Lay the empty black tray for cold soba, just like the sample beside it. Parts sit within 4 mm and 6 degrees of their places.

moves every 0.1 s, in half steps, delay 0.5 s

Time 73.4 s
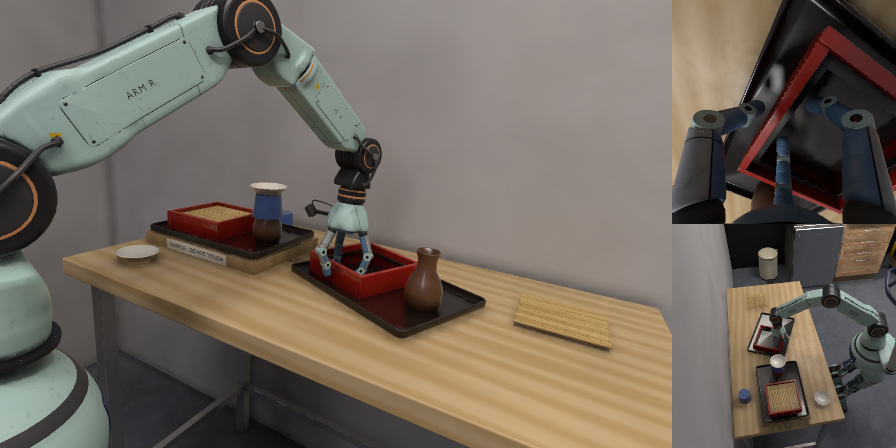C514 R503576461492599493579510561054t500467647i532518648m470517647e454467410

R569464422518500498500
R577468427519500497500
R583474437519498497500
R590478444518498495500
R596484453517500496500
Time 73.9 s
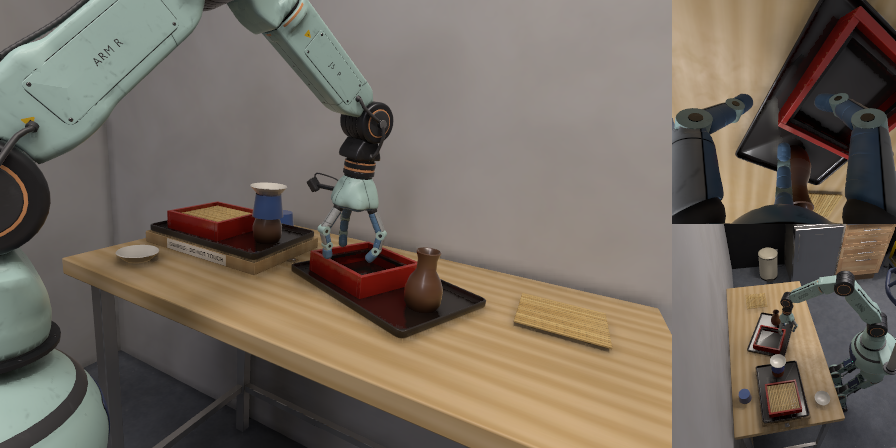C514 R508560441494600508578499563079t500452647i541524647m459524647e450451392

R599490465517500496500
R590498478517500496500
R571504492515500497500
R546504501509500496500
R518502503503500498500
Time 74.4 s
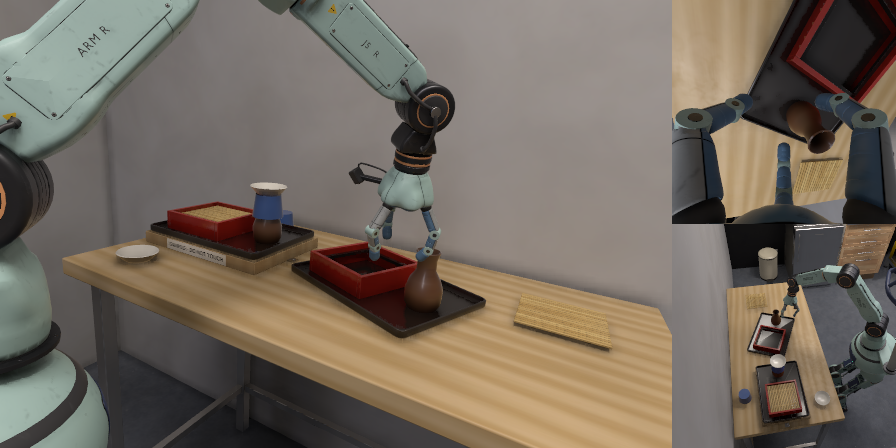C514 R531552424497596526577486562080t500452647i542524647m458524647e460454382

hold
hold
hold
hold
hold
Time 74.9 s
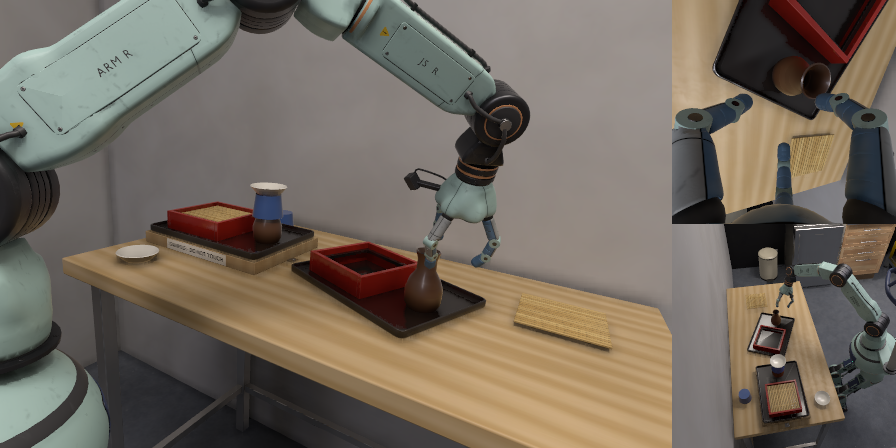C514 R550551421499593537577477560080t500452647i542524647m458524647e470463379

R501502502
hold
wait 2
B501499500
B503495500
B506490500
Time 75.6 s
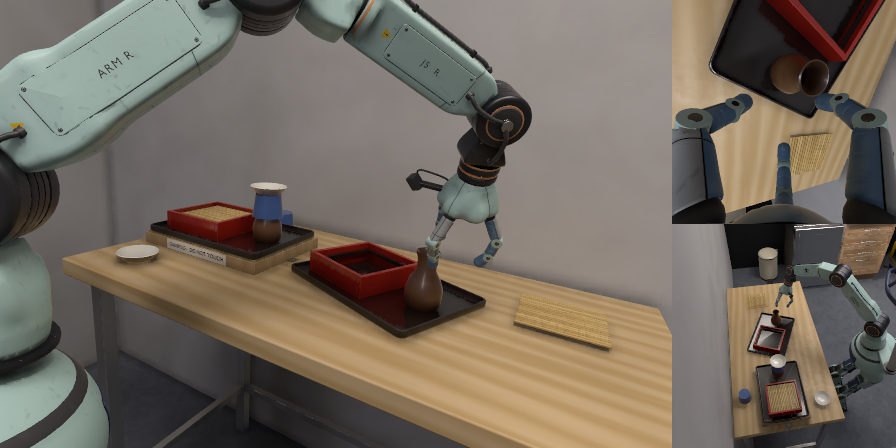C514 R549552421499593537577477560080t500452647i542524647m458524647e470463379

B510484500
B514479500
B517475500
B519471501
B520468501
B522466500
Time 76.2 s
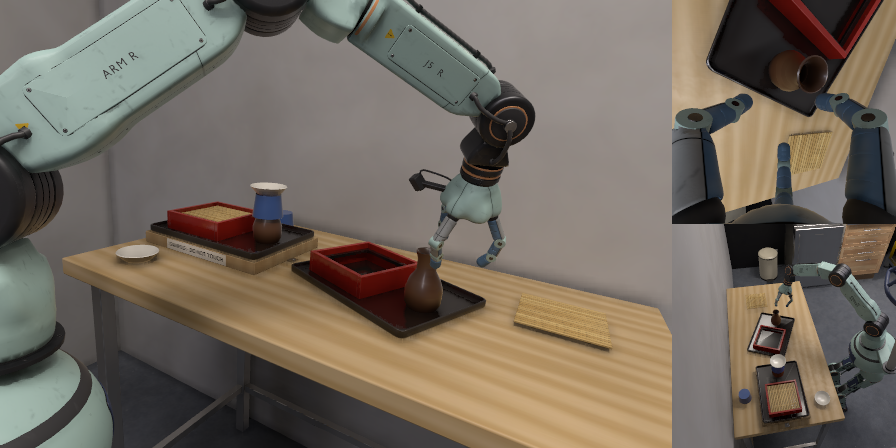C514 R553552421499593537577477560080t500452647i542524647m458524647e475463379

B523465500
B523464500
B523464500
B523464500
B522466501
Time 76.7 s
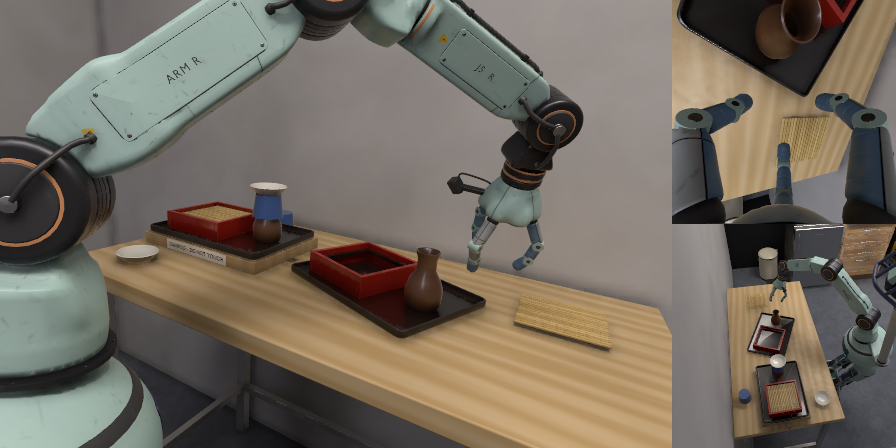C514 R571552420499593537577477560080t500452647i542524647m458524647e494463378

B520470501
B518473500
B515476500
B512481500
B509486500
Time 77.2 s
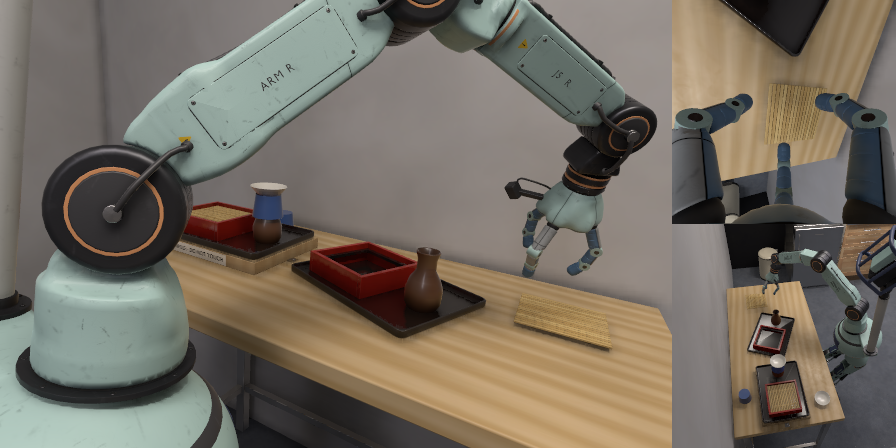C514 R594552419499593537577477560080t500452647i542524647m458524647e517463377

B505492500
B502497500
hold
hold
hold
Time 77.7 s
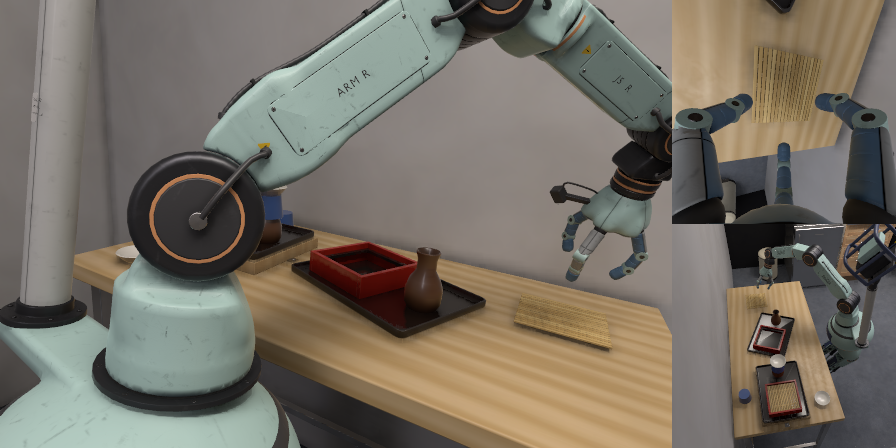C514 R610552418498593537576477560080t500452647i542524647m458524647e532463377

hold
R505532497
R511562495
R511568495
R508556497
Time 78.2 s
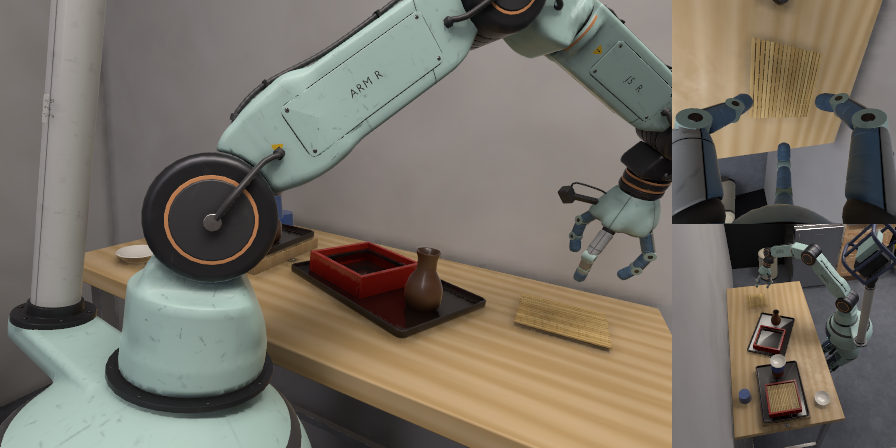C514 R611552418499593537576477560080t500452647i542524647m458524647e532463377

R503532498502502499500
R500510500
hold
R500500500
hold
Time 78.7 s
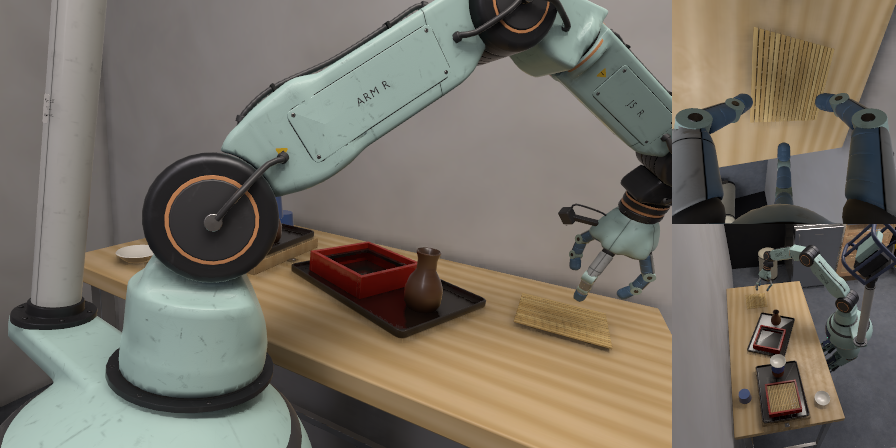C514 R613563417498593537576477560080t500452647i542524647m458524647e537469377

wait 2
R497506499508500502500
R493514497519498504500
R492520495528498506500
R492524495532498506500
R492524498534498504500
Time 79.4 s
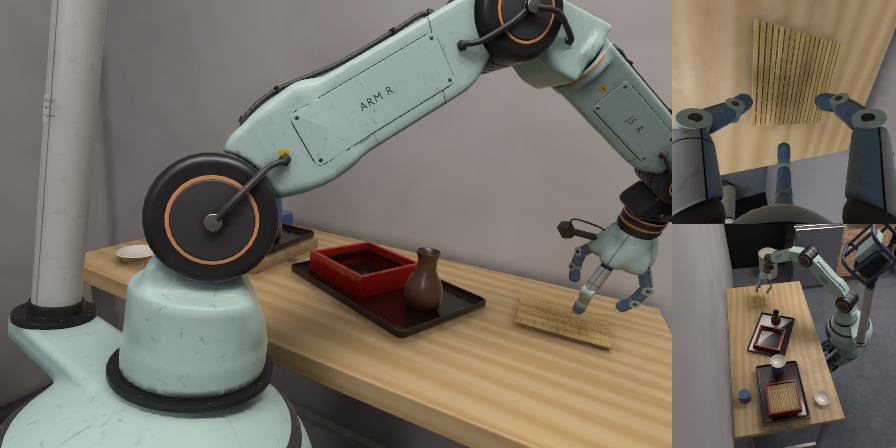C514 R614566417499592538577476559080t500452647i542524647m458524647e538469377

R493526497534498504500
R493532497527498504500
R496538498517500504500
R499534498508500502500
R500524500
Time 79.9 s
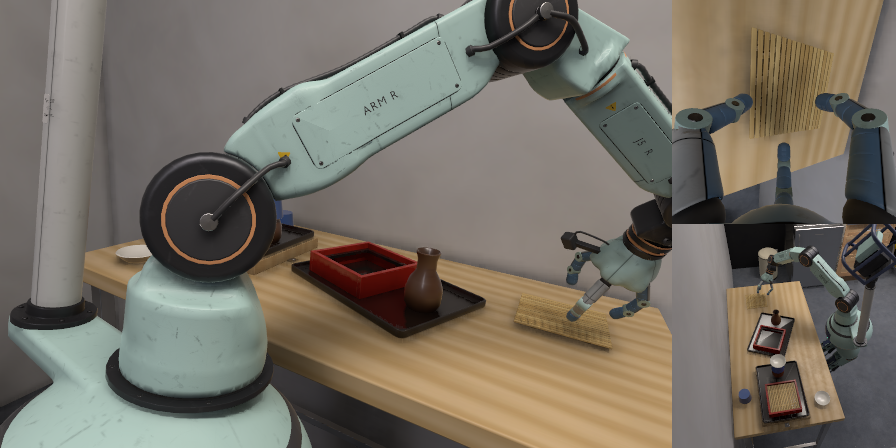C514 R612570417495582557577467555080t500452647i542524647m458524647e542473372

R500512500
R498506501m499499500
Rm498498500
hold
hold
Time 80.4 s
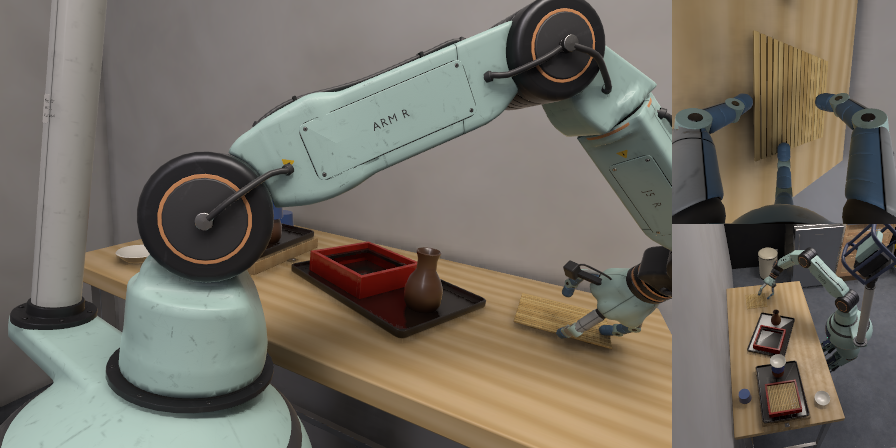C514 R610578417492571570577460549080t500452647i542524647m459525647e547480369

R500500507500514500500m497497500
R499500513500530500500m497496500
R500500514499536503500
R501500513499536503500m497497500
R501502513500534500500
R500502512499532498500m497497501
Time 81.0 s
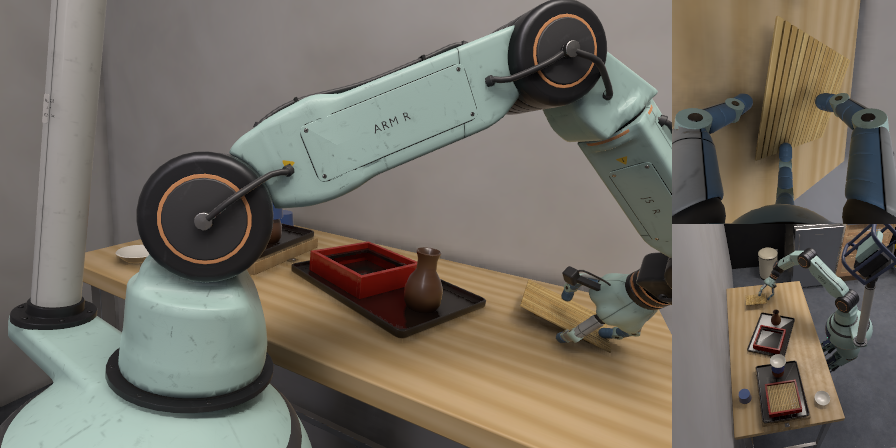C514 R611579417494571570578459548079t500452647i542524647m460526646e546479370

R497494509497522485500
R492488505494508473500t500501500m496498501
R488484503491500468500m500501500
R488482503490498466500
R491478504490492473500t500507500i492495499m510497499
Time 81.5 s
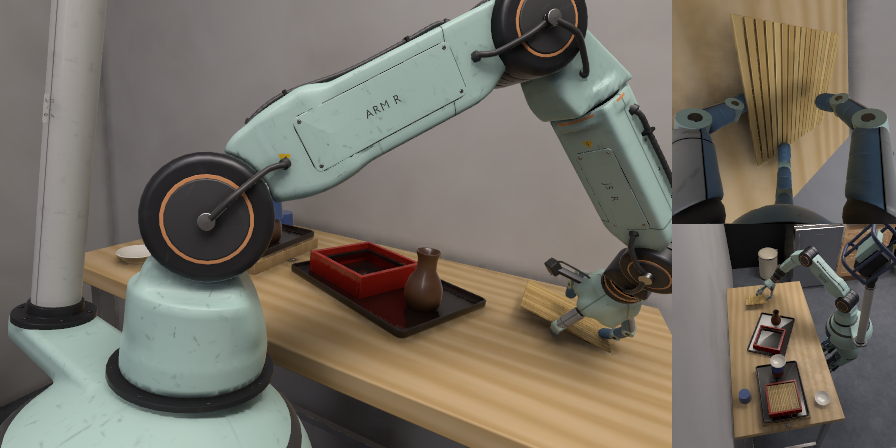C514 R612579421517571569589459520080t500451647i542524647m460524646e540471373

R492470510490486480500t500513498i484491497m517492497
R494468513489482483500t500518496i478487494m523488494
R494468513487480484500t500515497i483491496m517491496
R496470512489480486500t500497501i506504502m494504502
R497470514489480486500t500495503i510506504m491506504
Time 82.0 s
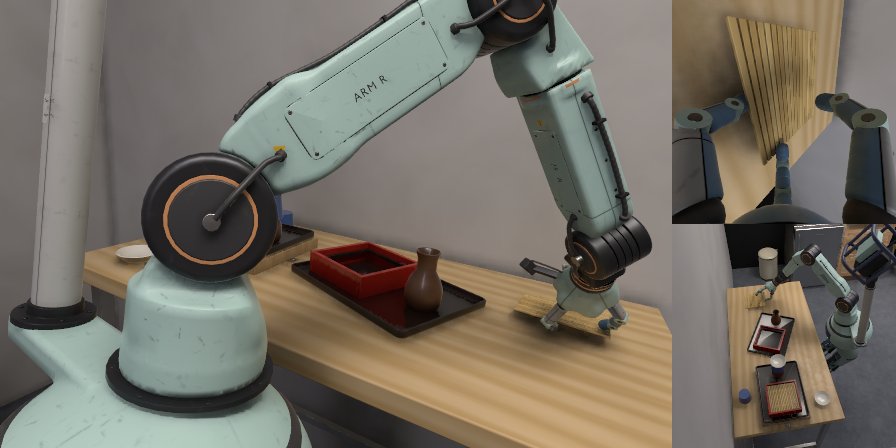C514 R610575422538567563577439519080t500452647i542524647m457523647e533463376

R498470516490480485500
R499472517490482485500t500499501i502501501m499501501
R500472519489480483500t500504499i494496499m506496499
R500472519487480484500t500508498i488493497m512493497
R502472518489480486500t500513496i482490494m517490494
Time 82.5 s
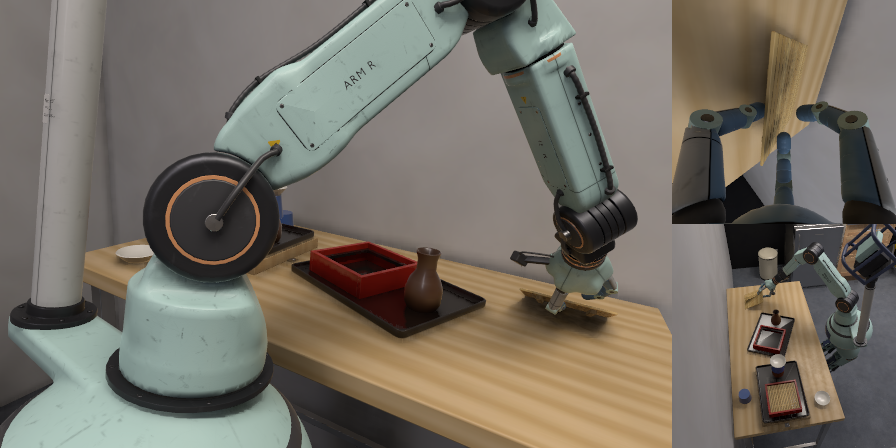C514 R608567425538568563561431538046t500466645i526515644m474515645e527458377

R504474521490482488500t500511497i486492495
R510474530483488499500t500511497i487493495m512493495
R516472535474494512500t500507499i494496499m506496499
R522472538470500517500t500507499i494496499m506496499
R522476538469500518500t500504500i497498500m503498500
